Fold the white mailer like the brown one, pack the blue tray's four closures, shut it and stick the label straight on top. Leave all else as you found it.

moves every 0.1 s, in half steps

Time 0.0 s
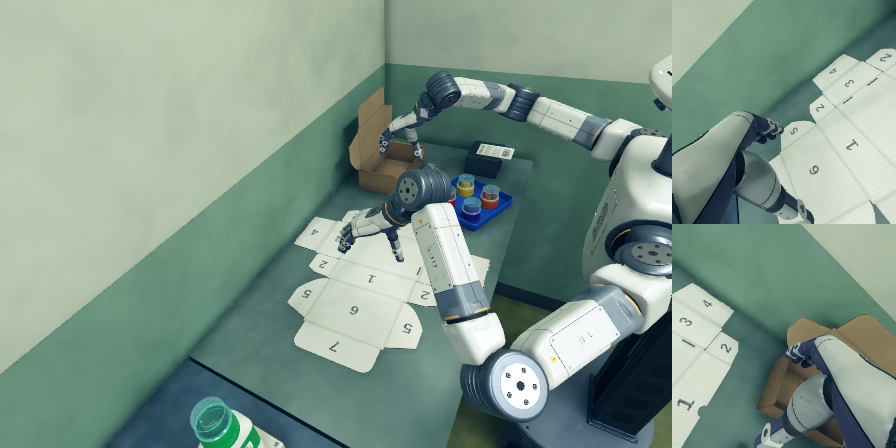C541 R532646490500600500413500549096t515488623i521606624m504606625r487607622l472604602e622627516 L505647391500600500587500451096t515512623i521394624m504394625r488393622l472396602e546644313

hold
R500496500 L500496500
R500488500e500488500 L500488500e500488500
R500476500e500476500 L500476500e500474500
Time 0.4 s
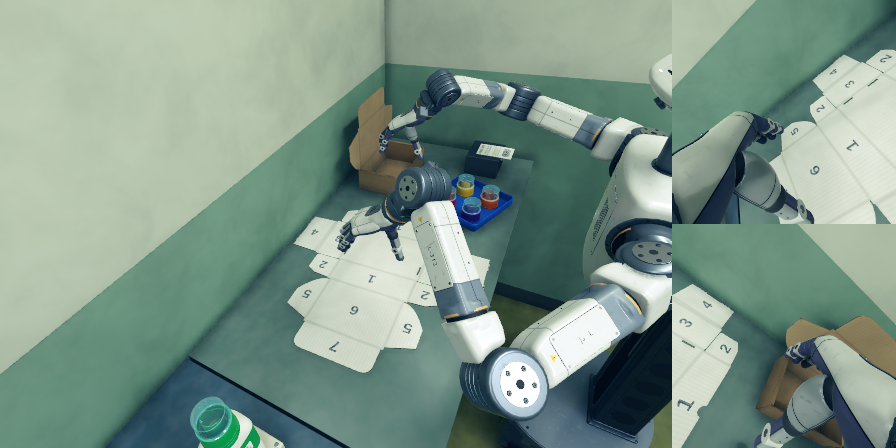C541 R532644490500600500413500549096t515488623i521606624m504606625r487607622l472604602e622626516 L504645391500600500587500451096t515512623i521394624m504394625r487393622l472396602e546643313

R500464500e500464500 L500464500e500464500
R500456500e500458500 L500456500e499460502
R500446500e498450499 L500446500e498452503
R500448500e500450500 L500448500e499452502
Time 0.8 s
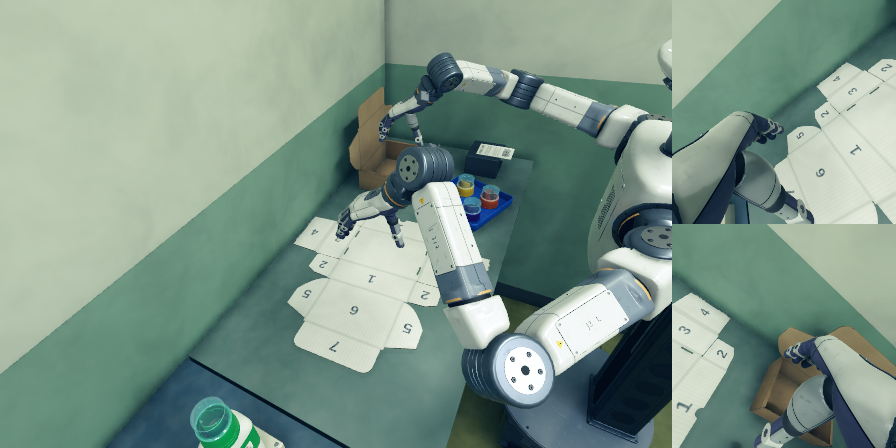C541 R532634490500600500413500549096t515488623i521606624m504606625r487607622l472604602e622617516 L504635391500600500587500451096t515512623i521394624m504394625r488393622l472396602e546634313

R500450500e500452500 L500450500e499452502
R500456500e500456500 L500456500e500454500
R500458500e500456500 L500456500e500456500
R500458500e500458500 L500458500e500458500
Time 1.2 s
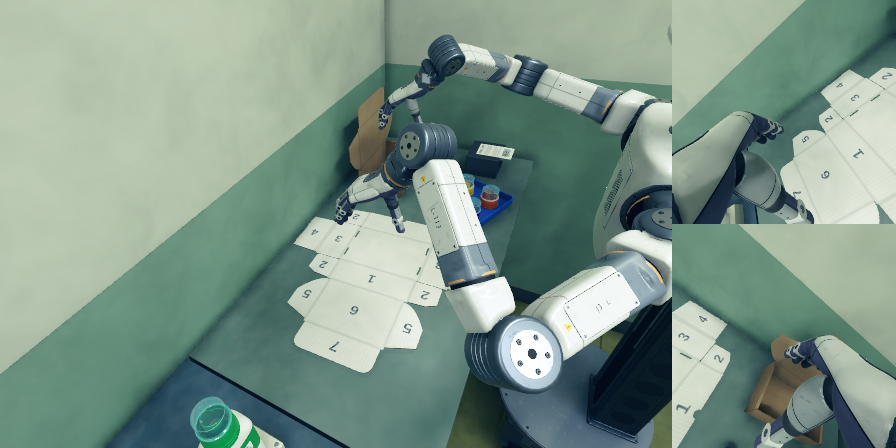C541 R532625490500600500413500549096t515488623i521606624m504606625r487607622l472604602e622607516 L504625391500600500587500451096t515512623i521394624m504394625r487393622l472396602e546625313

R500456500e500456500 L500458500e500458500
R500456500e500456500 L500458500e500456500
R500458500e500458500 L500458500e501456498
R500460500e500458500 L500458500e501458498
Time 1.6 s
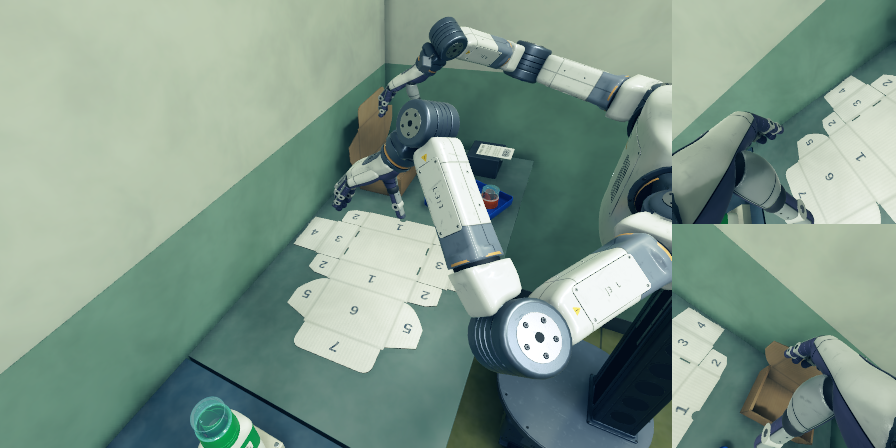C541 R532615490500600500413500549096t515488623i521606624m504606625r487607622l472604602e622598516 L504616391500600500587500451096t515512623i521394624m504394625r488393622l472396602e546615313

R500460500e500458500 L500458500e500458500
R500458500e500458500 L500458500e500458500
R500458500e500460500 L500458500e500458500
R500460500e500460500 L500460500e500460500
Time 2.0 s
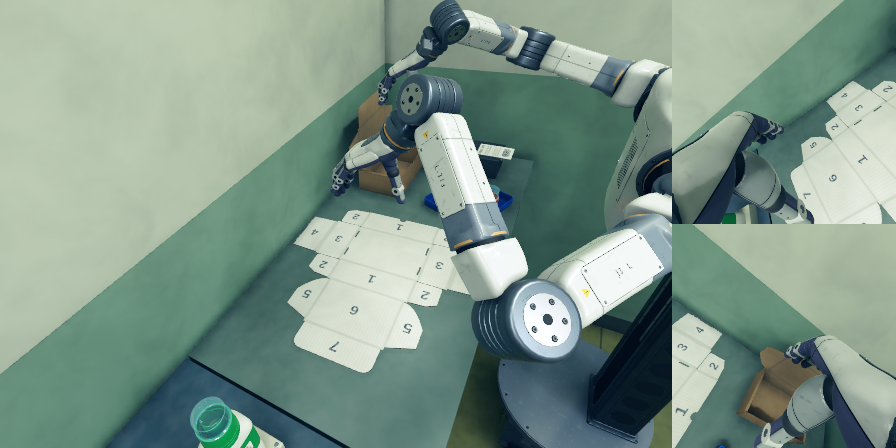C541 R532607490500600500413500549096t515488623i521606624m504606625r487607622l472604602e622589516 L504607391500600500587500451096t515512623i521394624m504394625r488393622l472396602e546607313

R500464500e502462501 L500464500e501462498
R500474500e501468503 L500474500e503466495
R500484500e501480503 L500484500e502476497
R500494500 L500494500
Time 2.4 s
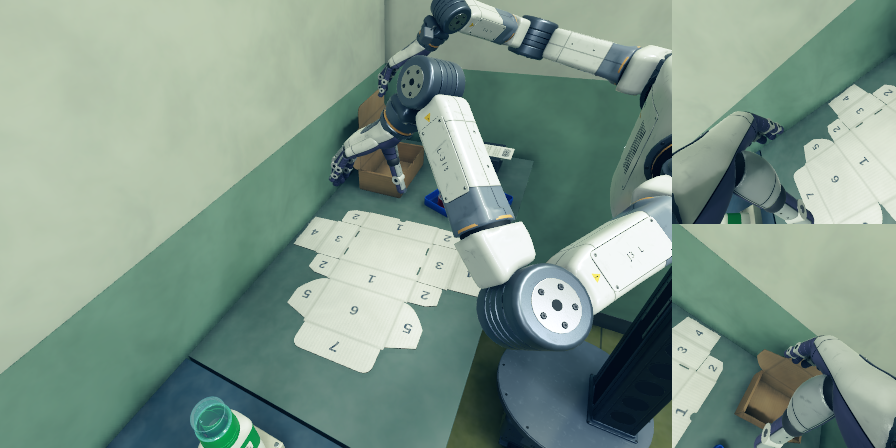C541 R532602490500600500413500549096t515488623i521606624m504606625r487607622l472604602e622582516 L505602391500600500587500451096t515512623i521394624m504394625r488393622l472396602e546600313

hold
hold
hold
hold
B500502500
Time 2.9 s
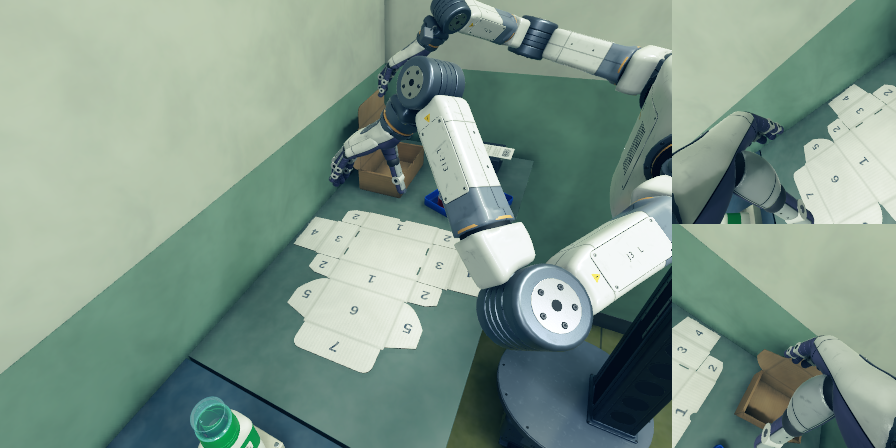C541 R532602490500600500413500549096t515488623i521606624m504606625r487607622l472604602e622582516 L505602391500600500587500451096t515512623i521394624m504394625r488393622l472396602e546600313

B500509500
B500519500
B500531500
B500541500
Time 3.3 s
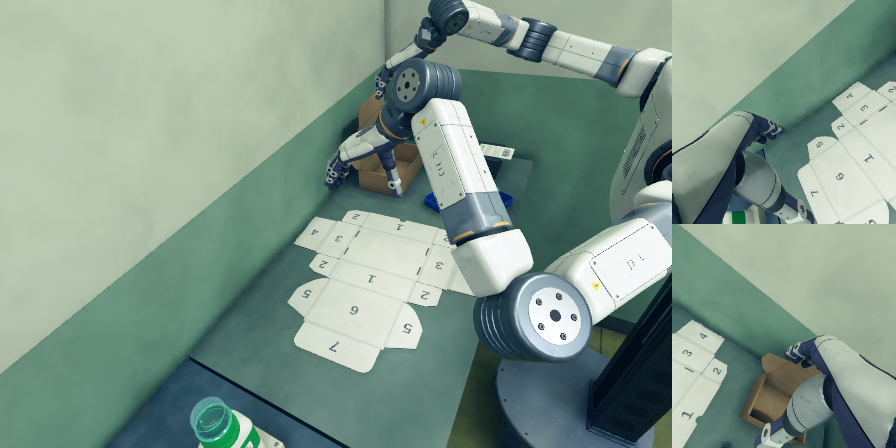C541 R529602484500600500413500549096t515488623i521606624m504606625r487607622l472604602e619582510 L501602385500600499587500451096t515512623i521394624m504394625r488393622l472396602e542600306

B500549500
B500556500
B500562500
B499566500
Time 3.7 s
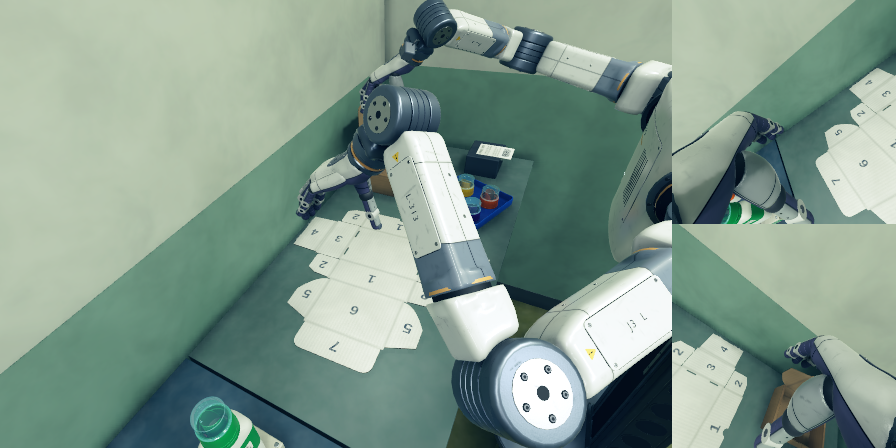C541 R517602463500600500413500549096t515488623i521606624m504606625r487607622l472604602e607582489 L489602364500600500587500451096t515512623i521394624m504394625r488393622l472396602e531600286

B499568500
B500568500
B500565500
B500560500
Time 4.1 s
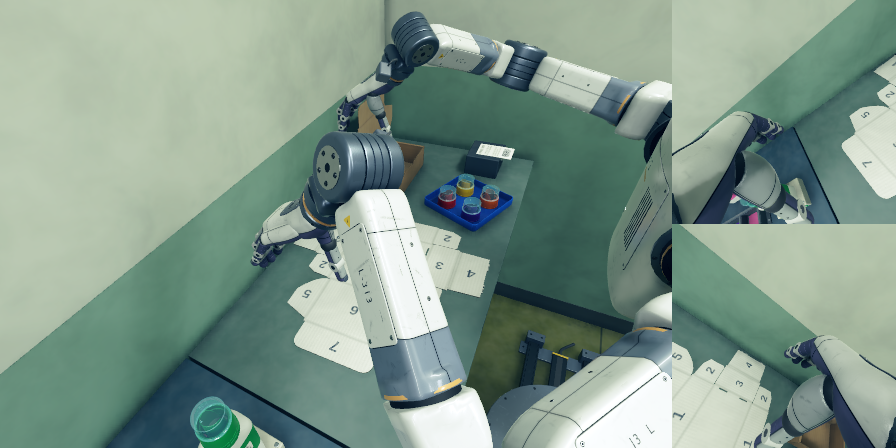C541 R503602437500600500413500549096t515488623i521606624m504606625r487607622l472604602e593582464 L475602338500600500587500451096t515512623i521394624m504394625r487393622l472396602e516600260

B500554499
B500548499
B500540500
B500531500
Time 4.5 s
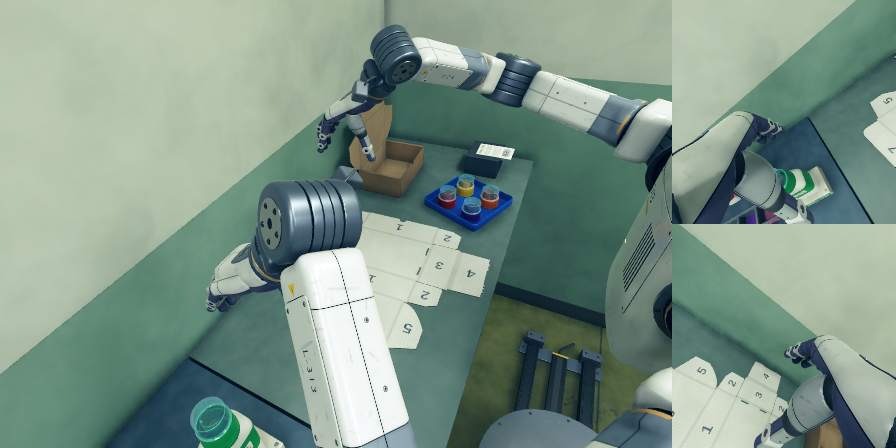C541 R492602418500600500413500549096t515488623i521606624m504606625r487607622l472604602e582582445 L464602320500600500587500451096t515512623i521394624m504394625r487393622l472396602e506600242

B500520500
B500509500
hold
hold
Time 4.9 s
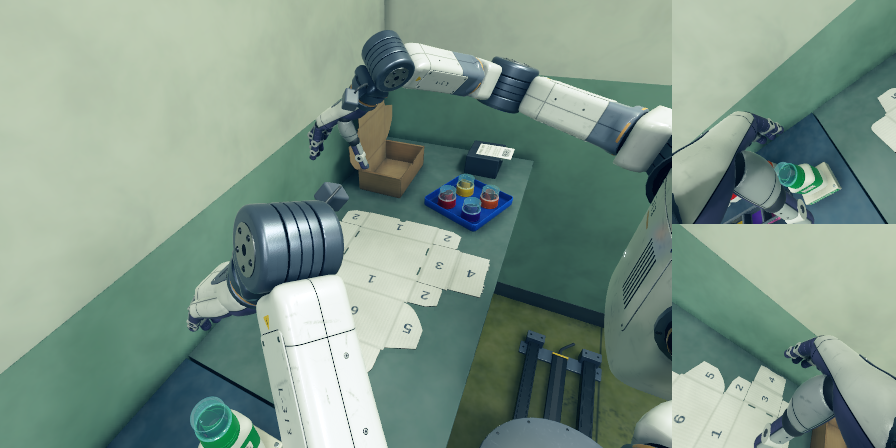C541 R489602414500600500413500549096t515488623i521606624m504606625r487607622l472604602e580582441 L462602315500600500587500451096t515512623i521394624m504394625r488393622l472396602e503600237

hold
hold
hold
hold
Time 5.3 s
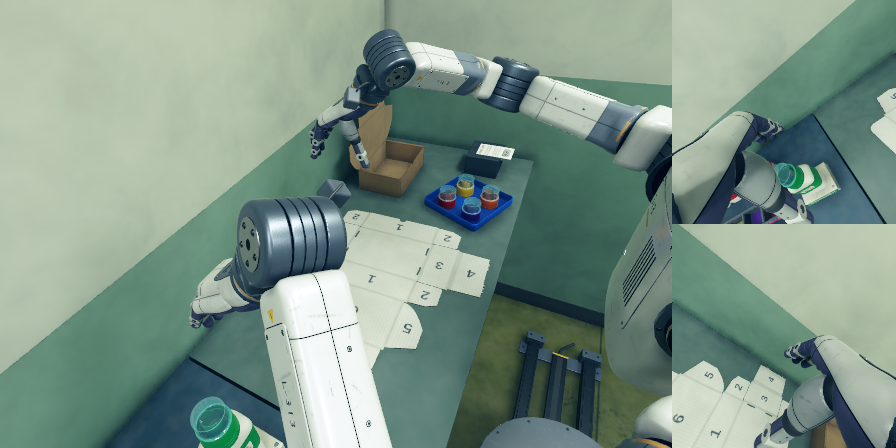C541 R490602414500600500413500549096t515488623i521606624m504606625r487607622l472604602e580582441 L462602315500600500587500451096t515512623i521394624m504394625r487393622l472396602e503600237

hold
hold
hold
hold
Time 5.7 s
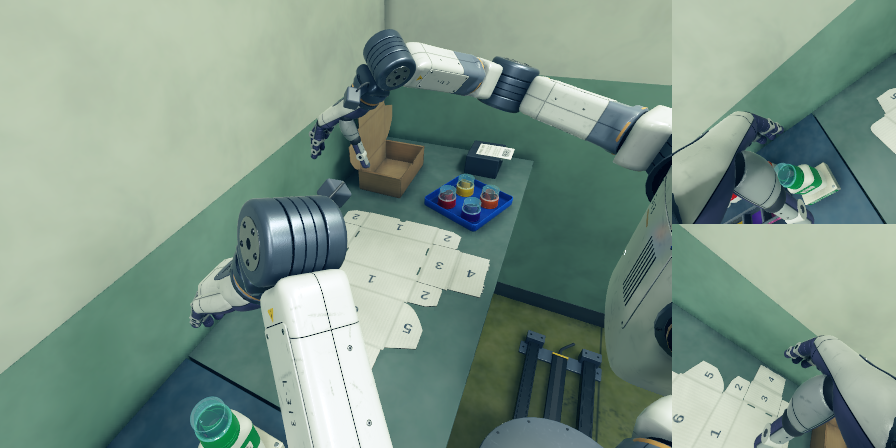C541 R490602414500600500413500549096t515488623i521606624m504606625r487607622l472604602e580582441 L462602316500600500587500451096t515512623i521394624m504394625r488393622l472396602e503600237

Lt502499500i500499499
Lt527482502i501494497m500494499r500498500
Lt554452492i503477488m500480496r499489496l498497498
Lt556424473i504470481m500466488r497476488l495493495
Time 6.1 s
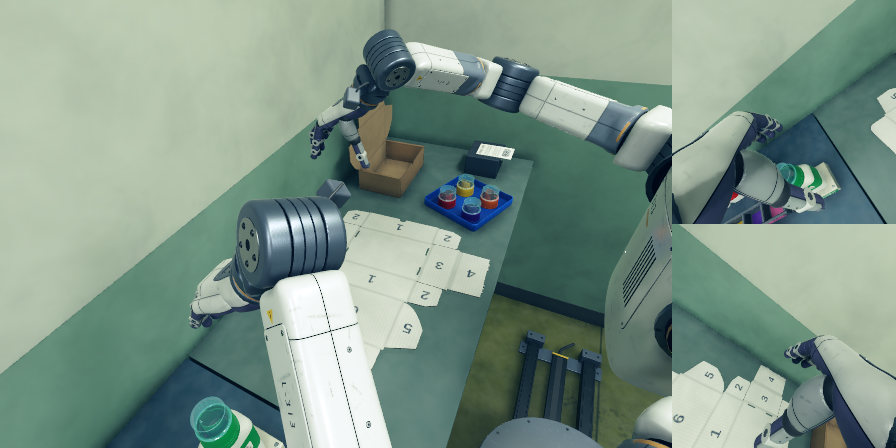C541 R490602414500600500413500549096t515488623i521606624m504606625r487607622l472604602e580582441 L462602315500600500587500451094t544494625i522386620m504386624r487389621l472395602e503600237

Lt524412456i504474480m500467484r496472483l491486489
Lt488429459m500479486l490484486
Lm500490491r498490492l493489489
Li501495495m500492492r499492492
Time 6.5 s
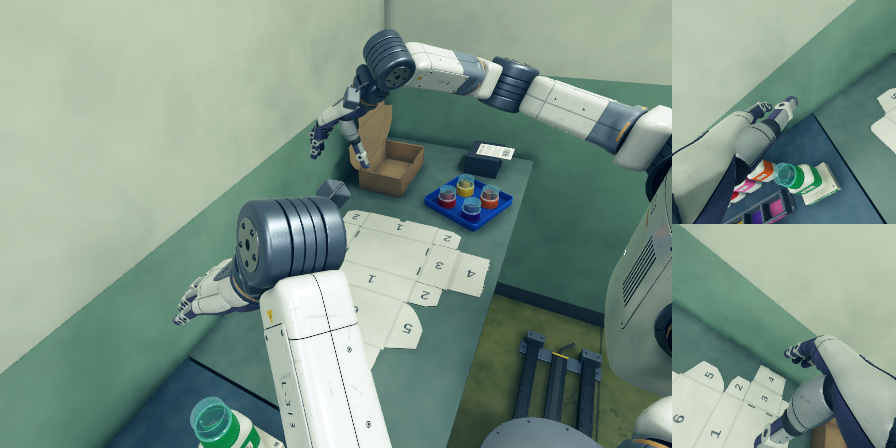C541 R490602414500600500413500549096t515488623i521606624m504606625r487607622l472604602e580582441 L462602315500600500587500451031t564402578i526360601m504352607r483362604l462381590e503600237

Lt492495497l499499499
Rt502501500i500502499 Lt496498499l499497497
Rt527518502i501506497m500506499r500502499 Li500499498
Rt554548492i503523487m500519496r499511496l498503498 Li500499498l500500499
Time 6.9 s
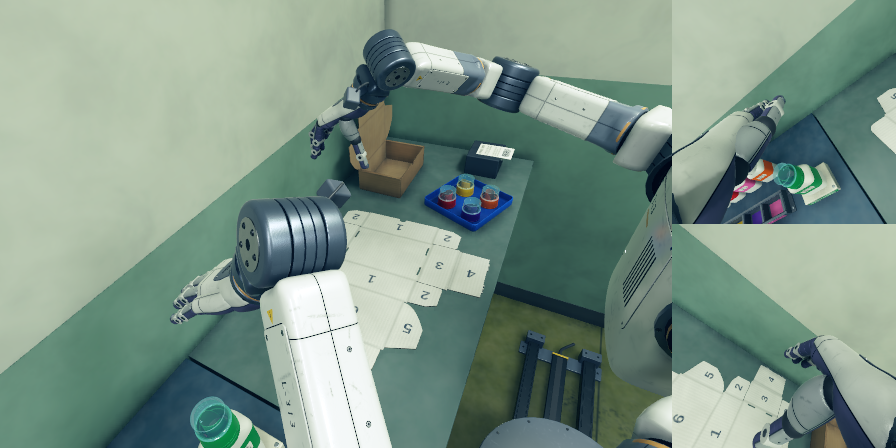C541 R490602414500600500413500549096t522492624i521606624m504608625r487607621l472604602e580582441 L462602315500600500587500451030t556397575i527356597m504346602r483356598l460379588e503600237

Rt556576473i505533478m500534487r497525488l495507495 Lt500499500
Rt524588456i505533475m500533484r496528484l491514489 Li500499498
Rt488571459i503521480m501522486l490516486 Ll499496495
Ri501508491m501511491r498510492l493511489
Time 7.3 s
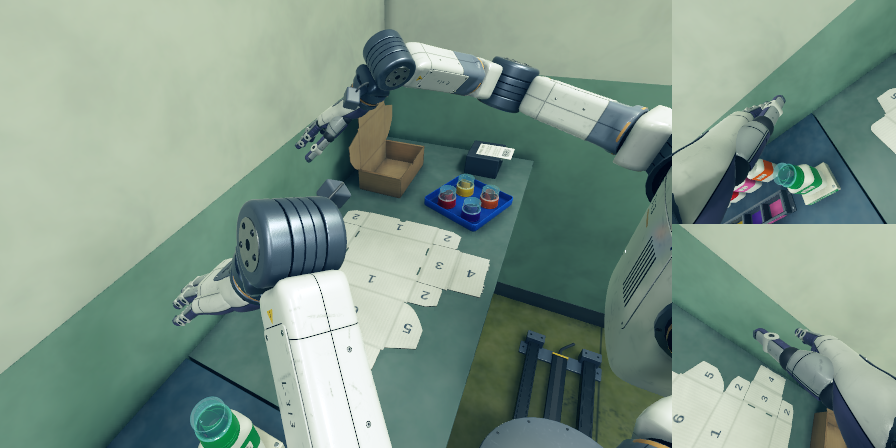C541 R490602414500600500413500549041t574587584i526641601m504646609r484636606l464617593e580582441 L462602315500600500587500451029t556396575i526359600m504346602r483356598l461382591e503600237

Ri500503496m500508492r499508492
Rt492505497m500505495r499506493l499501499
Rl499503497
R499504497496500500500t498501500
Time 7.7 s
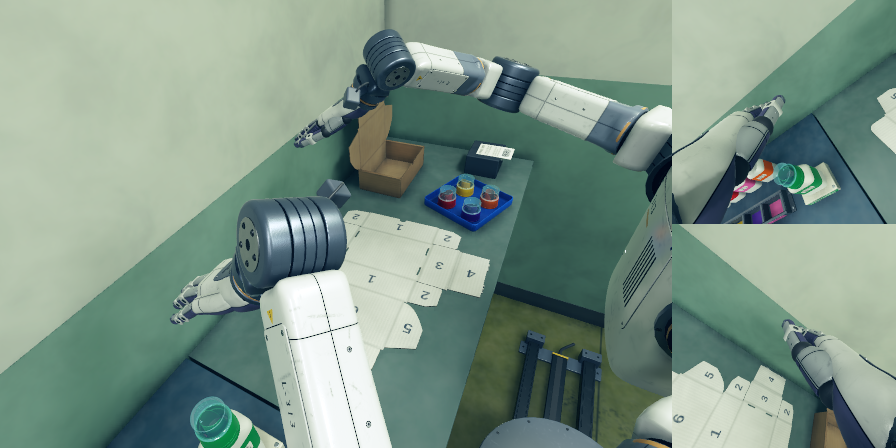C541 R490602414500600500413500549029t556603575i526641600m504653602r482644598l461620589e580582441 L462602315500600500587500451028t555396574i526359600m504346602r483356598l460380588e503600237

R498512489487502501500t500501500r500501499l500500499
R497524479477504502500e506512506
R495532471466506502500e511518509
R496536462456510503500t498501500l499504495e508528510
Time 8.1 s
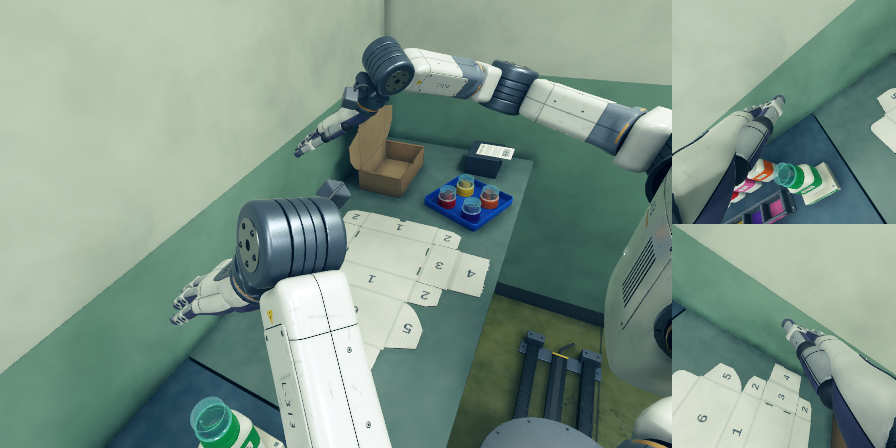C541 R489606410499599485414507551028t557603575i526641600m504653602r482645597l461618591e581585442 L462602315500600500587500451028t555396574i526359600m504346602r483356598l460380588e503600237

R497540453444516502500t496502500e515536514
R499540445432520499500e518542516
R500536441421526497500t499501500e518544516
R501526439413532492500t502499500e523546517
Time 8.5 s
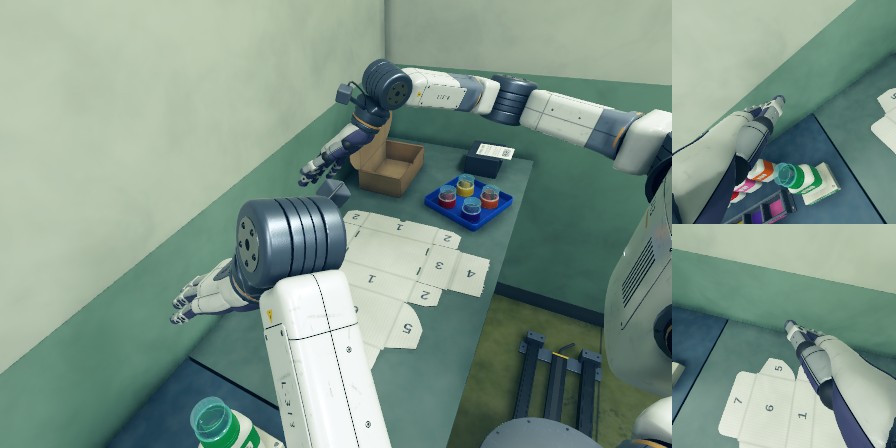C541 R488613397493581441422532554027t553605575i526641600m504653602r482645597l460620588e584593445 L462602315500600500587500451028t555396574i526359600m504346602r483356598l460380588e503600237

R502520444403538485500e528554516 Le500498496
R501508453395542478500t498501500e532558516
R499498468388548471500t501500500e540560516
R497492486383552461500e541560514
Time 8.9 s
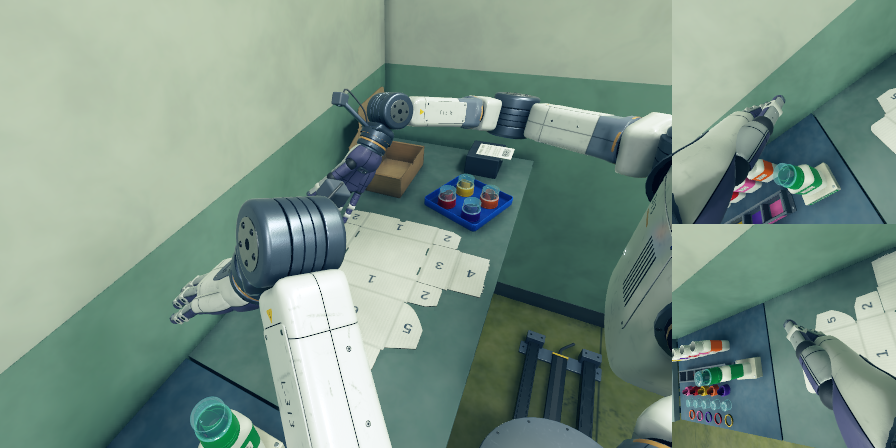C541 R488613385476522406445577532028t554604575i526641600m504653602r482645597l460621588e590605448 L462602316500600500587500451028t555396574i526359600m504346602r483356598l460380588e503599237

R491490511378556453500t501500500e545562512
R486494536372558444500t501500500e552560512
R486506560368558439500e553556510
R488522582368556435500e555554507
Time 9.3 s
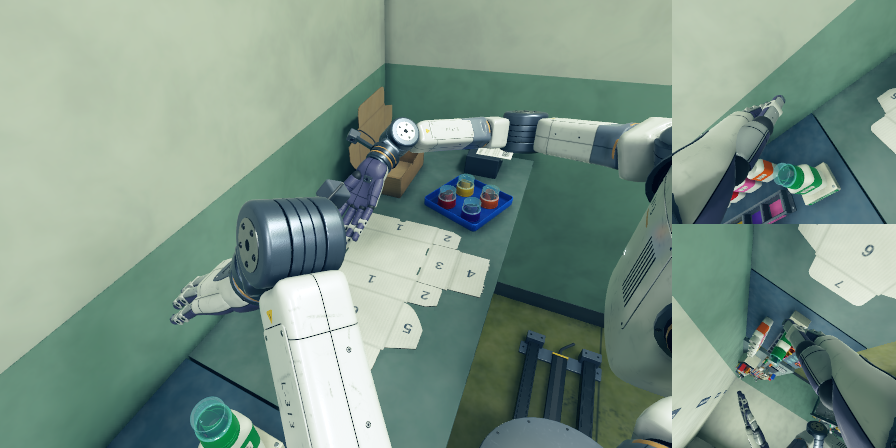C541 R484610392435461435480591465028t556604574i526641600m504653602r482645597l460621588e600617450 L462602315500600500587500451028t555396574i526359600m504346602r483356598l460380588e503599237

R490544601366554431500t499500500e559552504
R497566609368554432500e560546503
R506590613366554431500e561542501
R520608610368554435500
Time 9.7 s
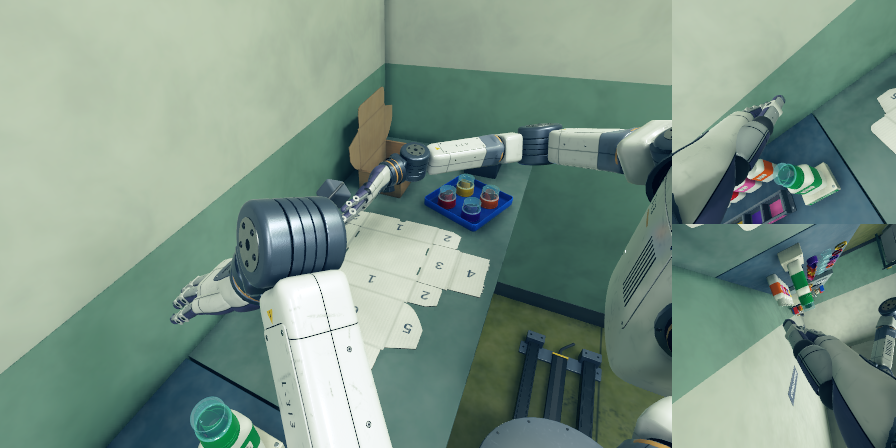C541 R482623418404475507485530406028t555604574i526641600m504653602r482645597l460621588e612626451 L462602315500600500587500451028t555396574i526359600m504346602r483356598l460380588e503599237

R534622603373552438500
R546630588380552442500
R554630575389552448500
R564630560396552450500
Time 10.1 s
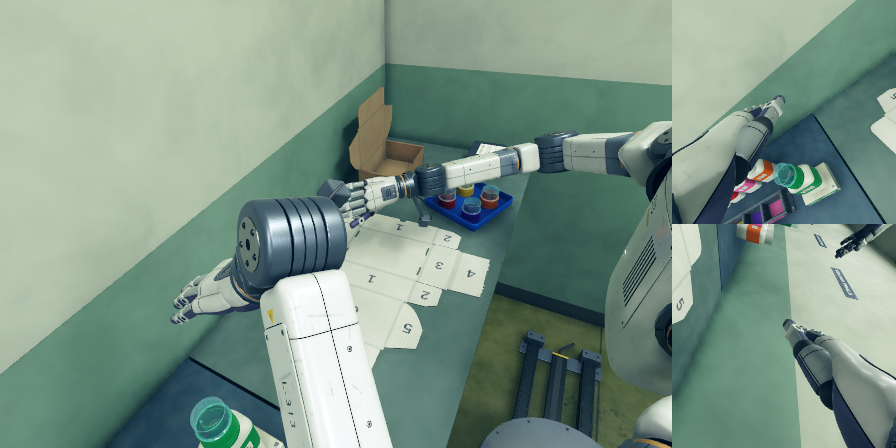C541 R491652438416539539447462424028t555604574i526641600m504653602r482645597l460621588e624632450 L462602316500600500587500451028t555396574i526359600m504346602r483356598l460380588e503599237

R570624547408550455500
R571612534418548462500
R569598523427544465500l500499501e537506498
R562582514440538471500l500502497e529498502
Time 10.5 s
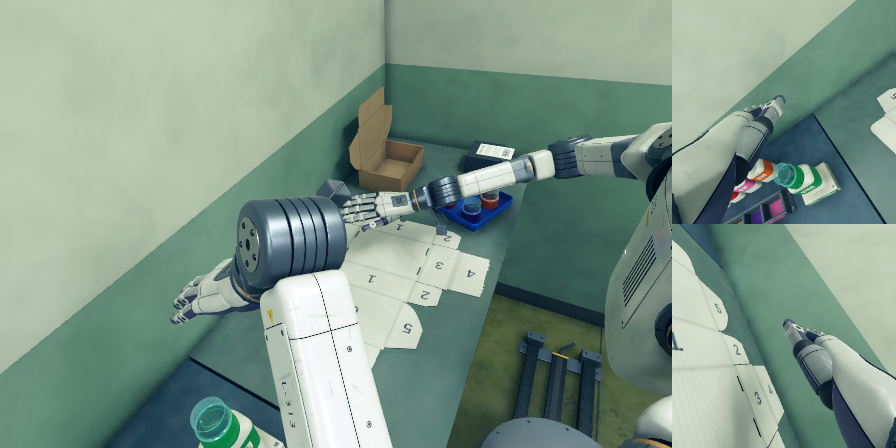C541 R507678445446581524416450479028t555604574i526641600m504653602r482645597l460620589e633635449 L462602316500600500587500451028t555396574i526359600m504346602r483356598l460380588e503599237

R556566509452534474500e523500501
R546552503464528479500e520502498
R535536501472520484500
R522522500484512492500
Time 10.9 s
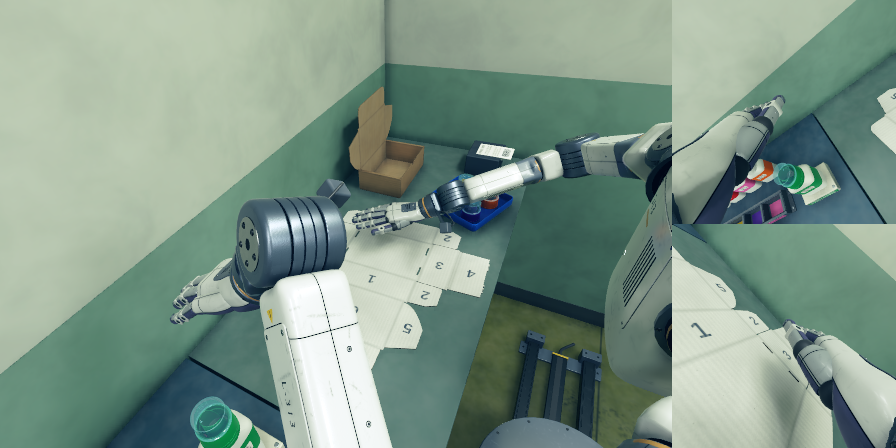C541 R518690446463592507408462510028t555604574i526641600m504653602r482645597l461621588e638635449 L462602315500600500587500451028t555396574i526359600m504346602r483356598l460380588e503599237

R509510501493506496500
hold
hold
hold
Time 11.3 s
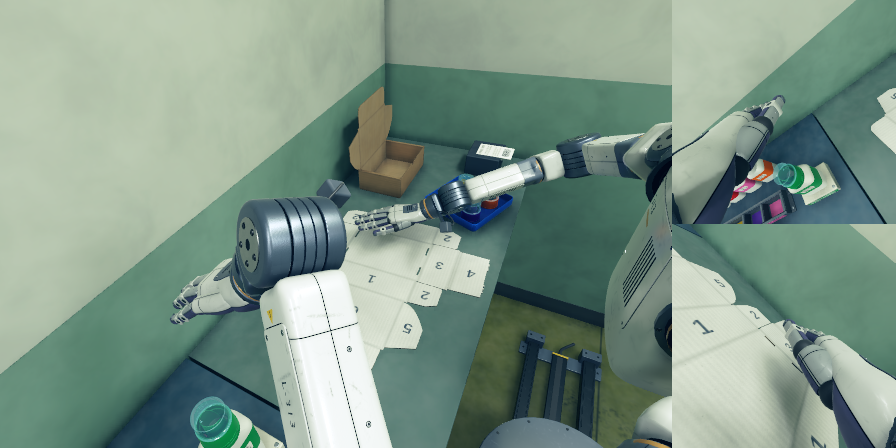C541 R519692446465593505408464514028t555604574i526641600m504653602r482645597l461621588e638635449 L462602315500600500587500451028t555396574i526359600m504346602r483356598l460380588e503599237

R500500500 L513516513501498503500
L529534528502496504500
R500502500 L545552545501494506500
L553564555501494506500
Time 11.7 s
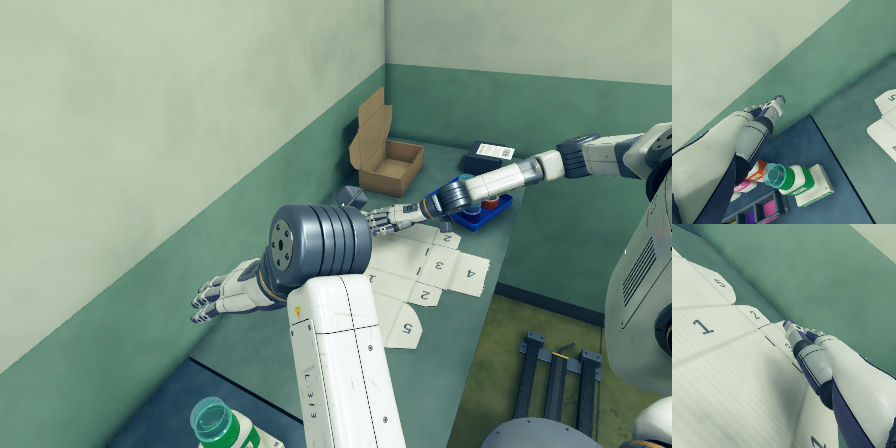C541 R519692446465593506408464514028t555604574i526641600m504653602r482645597l461621588e638635449 L467608321498600501588502453028t555396574i526359600m504346602r483356598l460380588e503602238

R500504500 L558570561503494507500
L558570561503492507500
L561570560503492507500
R500502500 L559570559503492507500
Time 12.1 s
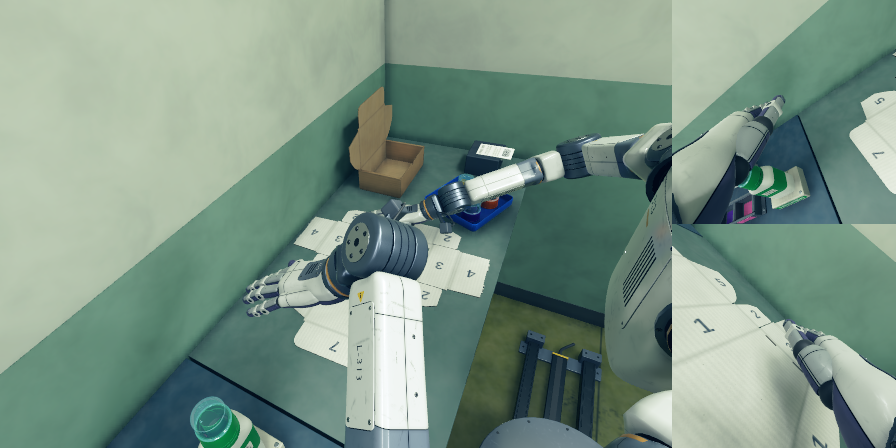C541 R519692446465593506408464514028t555604574i526641600m504653602r482645597l461621588e638635449 L479623333492600502590508458028t555396574i526359600m504346602r483356598l460380588e501609245

L561572560502494508500
R500502500l500499501 L559570559502494508500
Rl499502497 L559568559503492507500
R500502500 L559570559503492507500
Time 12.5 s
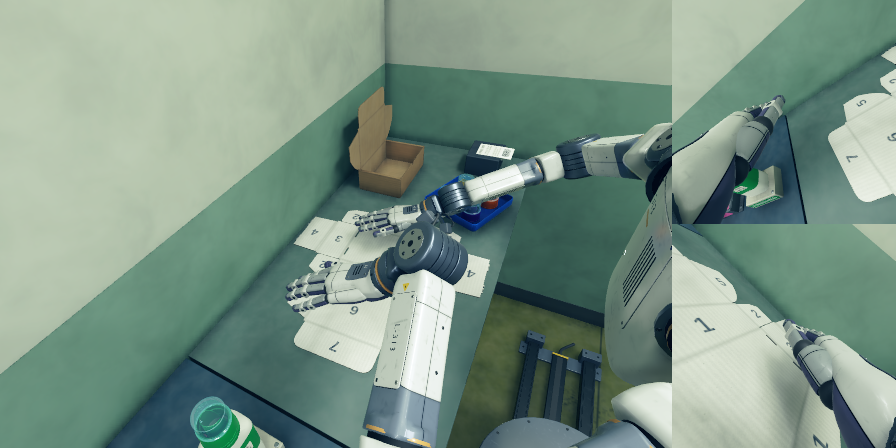C541 R519693446465593506408464514028t555604574i526641600m504653602r482645597l461619589e638636449 L492638346486599504592514463028t555396574i526359600m504346602r483356598l460380588e499619258

L558572561503494507500e504548579
R500502500 L558570561502494508500e507546578
R500502500 L559570559502492508500e516548583
L559570559503492507500e524550582
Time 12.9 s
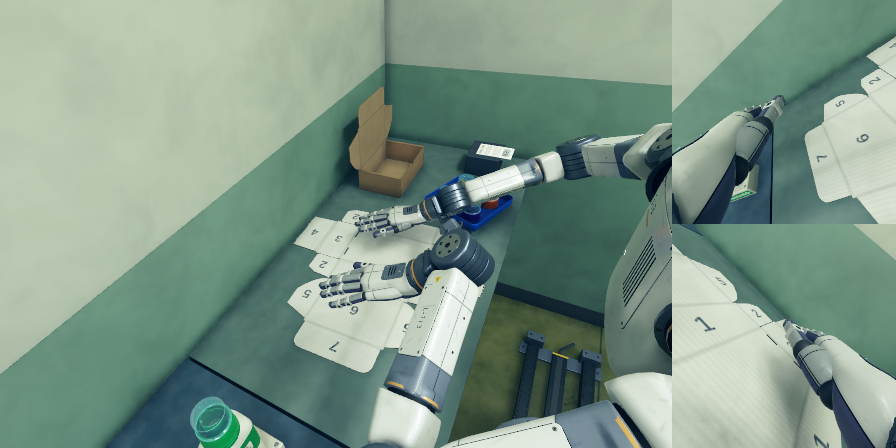C541 R519693446465593506408464514028t555604574i526641600m504653602r482645597l460621588e638636449 L504653359480598505593520469028t555396574i526359600m504346602r483356598l460380588e501630276

R500502500l500502497 L559570559503492507500e529550578
L559570559503492507500e535548579
R500502500 L559570559502494508500e540546578
R500502500 L558570558502494508500e544542573
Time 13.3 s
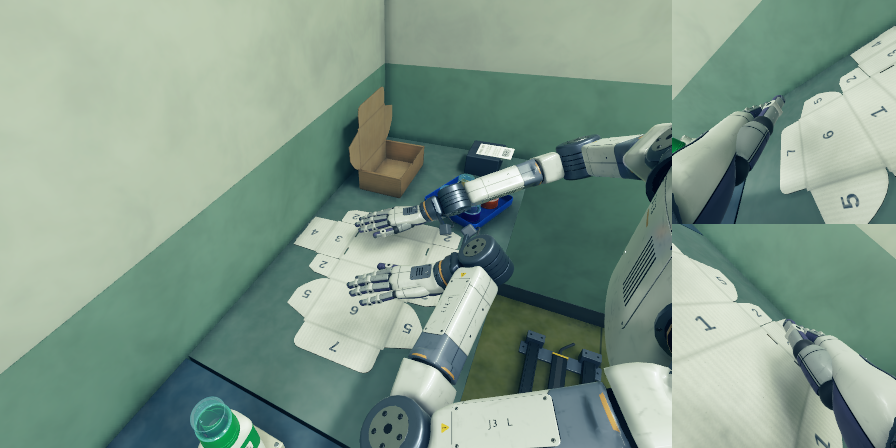C541 R519693446465593506408464514028t555604574i526641600m504653602r482645597l461620588e638636449 L517668371475597505593526474028t555396574i526359600m504346602r483356598l460380588e508640292

L559570559503492507500e551542573
R500502500 L559570559505492508500e557540570
L559570559505494508500e562536566
R500502500 L558568558503494507500e564532563
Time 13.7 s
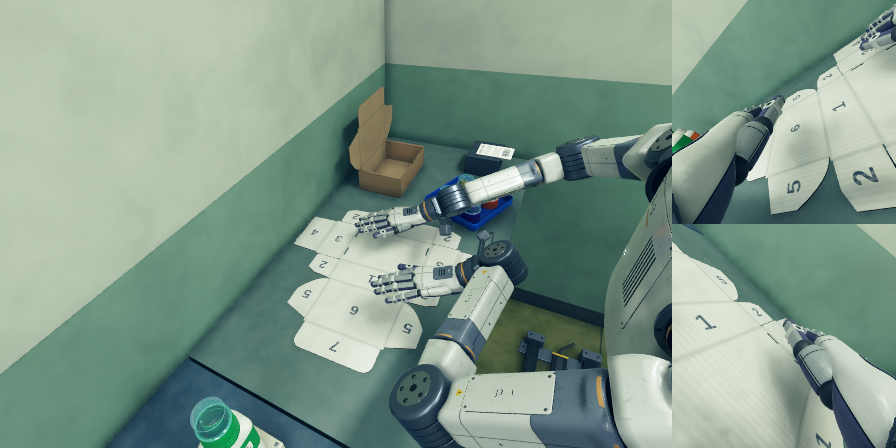C541 R519694446465593506408464514028t555604574i526641600m504653602r482645597l461620588e638636449 L529683384469595506593532480028t555396574i526359600m504346602r483356598l460380588e520648307

L550558551501494506500e565532551
L541546540501494506500e565536532
R500500500 L528534527502496504500e554532516
L518522516e538522508
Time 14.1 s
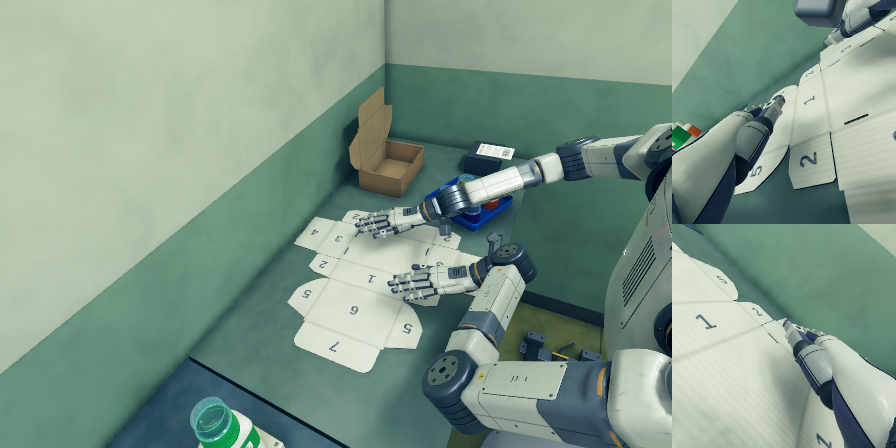C541 R519694446465593506408464514028t555604574i526642600m504653602r482645597l461620588e638636449 L538693393465593505592535484028t555396574i526359600m504346602r483356598l460380588e534655316

L509510508
hold
hold
hold
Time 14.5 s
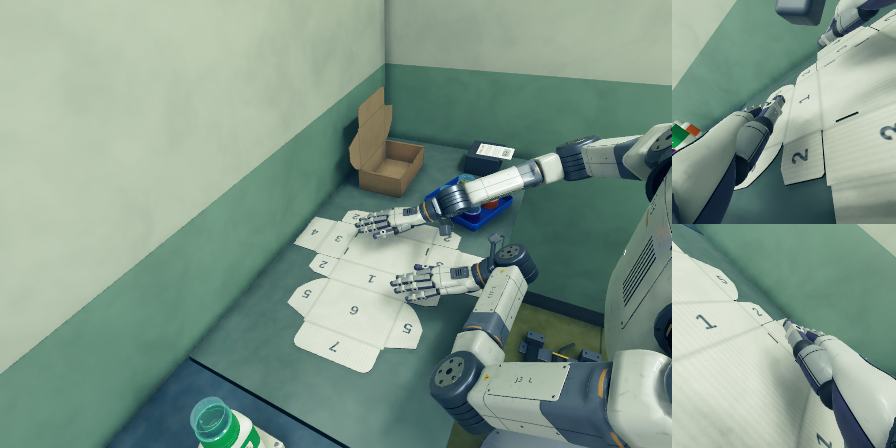C541 R519694446465593506408464514028t555604574i526642600m504653602r482645597l461621588e638636449 L539694394465593506592536484028t555396574i526359600m504346602r483356598l460380588e536657316

R501518498 L497518501e513514491
R500536500 L497536501e526524486
R500556500 L500554500e533530481
R500562500 L500562500e538530481
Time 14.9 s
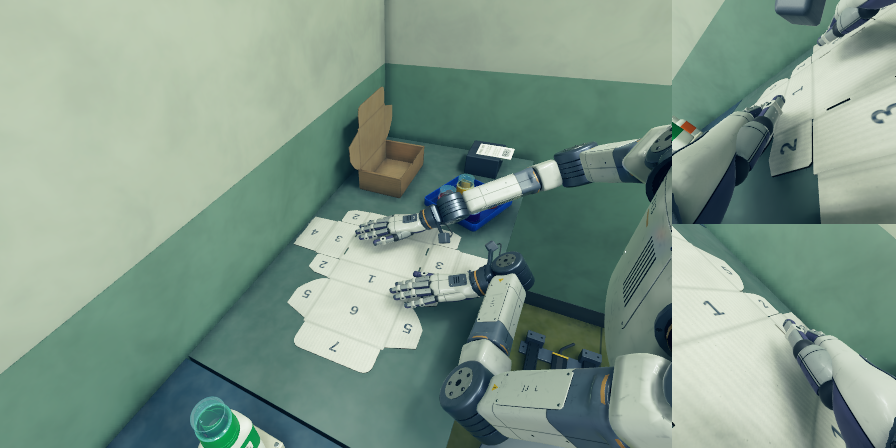C541 R519703446465593505408464514029t555604574i526642599m504653602r482645597l461621588e637640446 L539702394465593506592535484028t555396574i526359600m504346602r483356598l460380588e540660313

R500560500 L500558500e533524485
R500544500 L500546500
R500528500 L500528500
R500518500 L501518498i501499498
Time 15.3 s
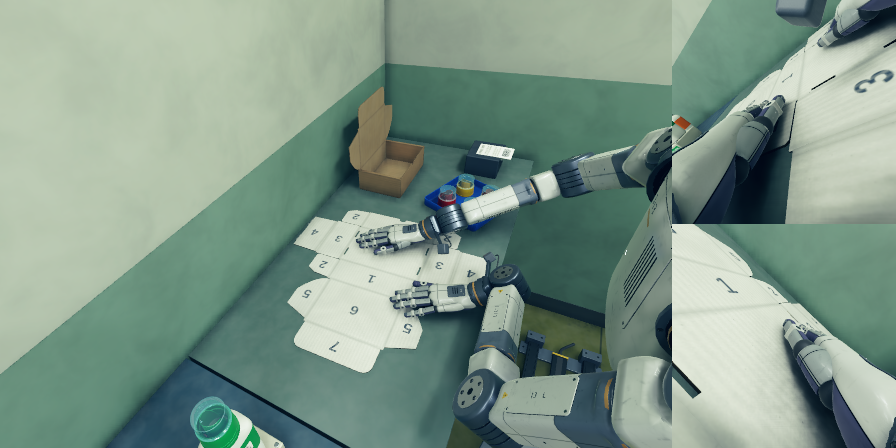C541 R519710446464593506408463514030t555604574i526644597m504654601r482645597l461621588e636645443 L539710394464593506592537485030t555396574i526357597m504345601r483355597l460379588e545664312

Ri501501498 Li501500499
R500510500m500499501l499502497 Li501500499m501501501l500498497
Rr500499501l499502497 Lr499501501l500498497
Ri502501499m500498502l499502496 Ll499498496
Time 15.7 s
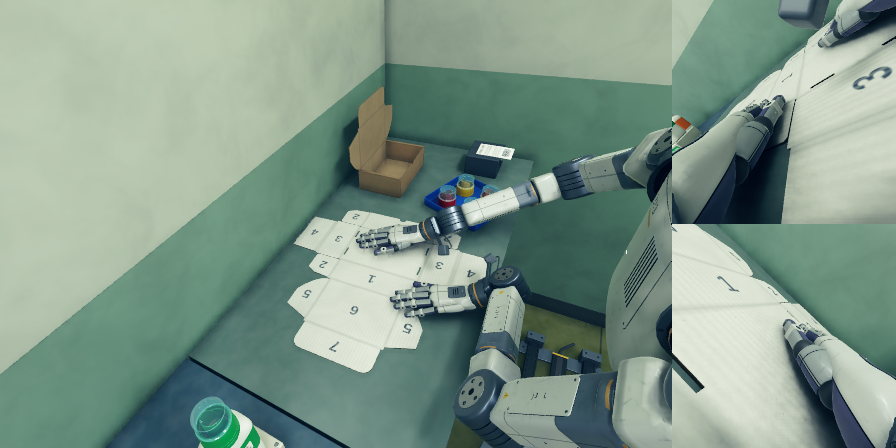C541 R519710446463593506408462514030t555604574i526644597m504655600r482645597l461621588e636646442 L539711394463593506591537485031t555396574i527356596m504345600r483354596l461378587e546664312

Rl499502496 Li501501499m500503503r499501502l499498496
R504512498i502500498m500497503r500499502l499502496 L498510496i500504503l499498496
R506516494l499502496 L495512492i501501499m500503504r499502503l499498496
R507514493i501500499l499502496 L488512485i500504502m500503504r500504504l499498496
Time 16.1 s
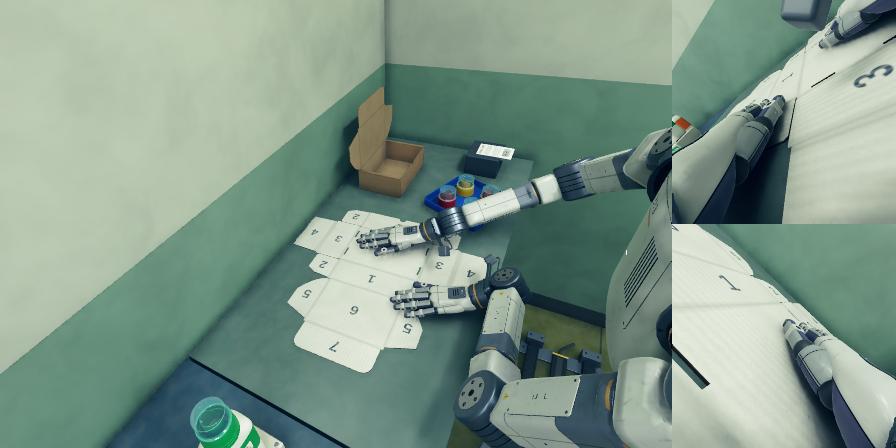C541 R519711445462592506409462514031t555604574i527645595m504655599r482647596l460622586e636647441 L539711393463593507591538484031t555396574i528356596m505345600r483354596l460378586e546664311

R508514491i501499499r500497503l500501496 L480512480499502494500i500500497m500504505r500505505l499499495
R511512486i501500499l500501496 L472510473499502494500i499501498r499504504l499498495
R514512483i501500497l500501497 L464510467499502494500i499500497m499504505r499502502l500500498
R516512479i500499498m501496505r501497504l500499501 L459508464499504494500i499500499m498505505r498503503l501502503e460496455
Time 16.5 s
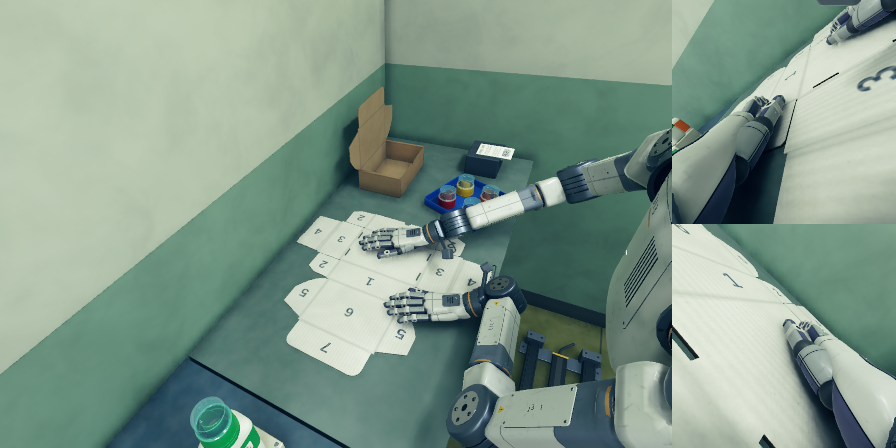C541 R521711443462592506409462514032t555604574i528646592m503656598r482647595l460624582e638648440 L533711388462592508590539481031t555396574i527356593m506345600r483354596l460376582e541665305

R515510476t499501500i500499500r501496505l500499502 L451508462500506493500i499500502l501502504e451492450
R514510474i499498503r501495506l500498503 L442508461500508493500i500500504m497505506
R513510468499502494500t500500501i499498504m502495507l500499502 L434508458500510493500i500499501m497506506
R511512457499510494500t501500500i499499503m502494507 L428508456500514493500i500502503m497506507r498503504
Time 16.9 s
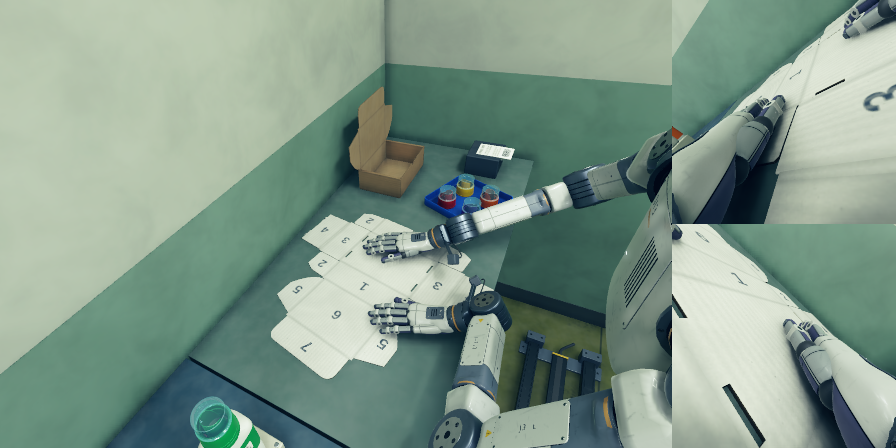C541 R524711437463592507409462515031t555604575i527645594m504656599r481647595l460622585e642651438 L522711381463592511589539475031t555396574i527355595m505345600r482354596l460378586e532663295

R512512448499516494500i499499503m502493508r502495506l500501500 L425508454497518493500m497507507r499504504e441470425
R514512438499522494500t501500500m502492508l500500501 L423508453497522493500i500502503e441460422
R515514431497526493500m502493508r502495506l500501500 L426510453500526493500l500499499e444456417
R519514422497530493500i500497504m502492508 L430510450498528492500i500502502m498507507r500504504e449452413
